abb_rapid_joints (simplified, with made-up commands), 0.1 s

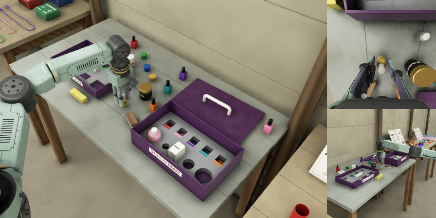R joints -61 102 92 71 78 92 77, 786 266 44, 0 0 -100, 100 6 0, 33. Torso joints 573. Base. Camera 280 -507 914, 48 51 -71, 73 -68 1
MoveAbsJ [-61.2,102.5,91.9,70.8,77.8,92.4,77.0], v10, fine, tool0;
g_MoveTo 32.7;
Set_torso [573.2];
Set_base [0.0,0.0,0.0];

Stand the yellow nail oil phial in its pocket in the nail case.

g_MoveTo 18.7;
